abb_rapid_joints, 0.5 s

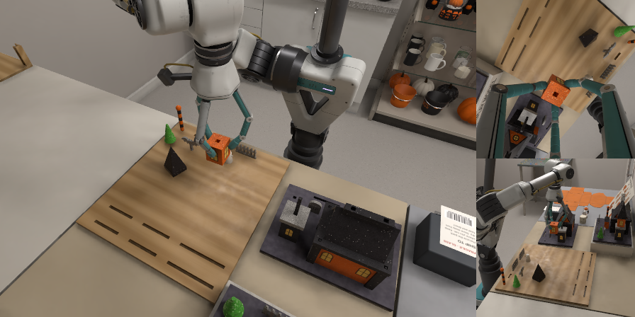R joints 151 37 -108 94 -53 101 52, 495 -113 227, -1 -2 -100, -100 -5 2, 39, tips 0 -24 198, 24 12 198, -24 12 199. Torso joints 168. Base. Camera 857 118 651, -61 -30 -74, -46 89 1
MoveAbsJ [151.4,37.0,-108.0,94.2,-53.0,100.8,51.7], vmax, fine, tool0;
g_MoveTo 39.0;
Set_thumb [0.0,-24.2,197.5];
Set_index [23.7,12.2,198.4];
Set_middle [-23.7,12.5,198.7];
Set_torso [167.6];
Set_base [0.0,0.0,0.0];

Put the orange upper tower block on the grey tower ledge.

MoveAbsJ [149.6,17.7,-105.7,82.8,-46.9,97.1,59.0], vmax, fine, tool0;
g_MoveTo 24.4;
Set_thumb [0.0,-15.4,195.5];
Set_index [3.7,6.2,192.4];
Set_middle [-3.9,5.2,192.7];
